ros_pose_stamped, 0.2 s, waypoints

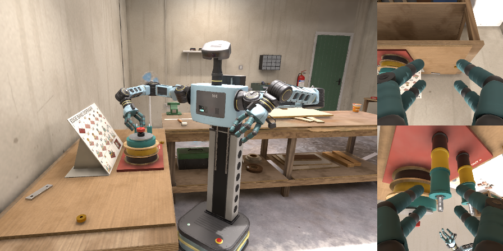R 391 -310 978, 7 67 -74, -99 11 0, 46, tips 19 -31 131, 19 31 131, -19 30 131, -19 -31 131. L 434 333 1069, 47 -47 -75, 71 70 0, 46, tips 19 31 131, 19 -31 131, -19 -31 131, -19 31 131. Base. Camera 1209 685 1322, -77 -59 -26, -61 79 2
right_pose: {position: {x: 0.3914, y: -0.3100, z: 0.9778}, orientation: {x: -0.622, y: 0.696, z: 0.241, w: 0.265}}
right_gripper: {position: 0.0457}
right_thumb: {thumb_x: 0.0188, thumb_y: -0.0310, thumb_z: 0.1307}
right_index: {index_x: 0.0186, index_y: 0.0309, index_z: 0.1309}
right_middle: {middle_x: -0.0186, middle_y: 0.0305, middle_z: 0.1309}
right_ring: {ring_x: -0.0186, ring_y: -0.0306, ring_z: 0.1311}
left_pose: {position: {x: 0.4339, y: 0.3332, z: 1.0686}, orientation: {x: 0.359, y: 0.862, z: -0.137, w: 0.329}}
left_gripper: {position: 0.0459}
left_thumb: {thumb_x: 0.0188, thumb_y: 0.0312, thumb_z: 0.1312}
left_index: {index_x: 0.0186, index_y: -0.0309, index_z: 0.1313}
left_middle: {middle_x: -0.0186, middle_y: -0.0306, middle_z: 0.1310}
left_ring: {ring_x: -0.0186, ring_y: 0.0306, ring_z: 0.1307}
base: {forward: 0.0000, left: 0.0000, turn_left: 0.000}

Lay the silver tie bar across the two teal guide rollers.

right_pose: {position: {x: 0.3904, y: -0.3150, z: 0.9848}, orientation: {x: -0.622, y: 0.696, z: 0.241, w: 0.265}}
right_gripper: {position: 0.0458}
right_thumb: {thumb_x: 0.0189, thumb_y: -0.0308, thumb_z: 0.1307}
right_index: {index_x: 0.0186, index_y: 0.0308, index_z: 0.1310}
right_middle: {middle_x: -0.0186, middle_y: 0.0302, middle_z: 0.1305}
right_ring: {ring_x: -0.0186, ring_y: -0.0306, ring_z: 0.1312}
left_pose: {position: {x: 0.4341, y: 0.3332, z: 1.0686}, orientation: {x: 0.359, y: 0.862, z: -0.137, w: 0.329}}
left_gripper: {position: 0.0456}
left_thumb: {thumb_x: 0.0188, thumb_y: 0.0319, thumb_z: 0.1312}
left_index: {index_x: 0.0186, index_y: -0.0308, index_z: 0.1313}
left_middle: {middle_x: -0.0186, middle_y: -0.0304, middle_z: 0.1311}
left_ring: {ring_x: -0.0186, ring_y: 0.0310, ring_z: 0.1308}
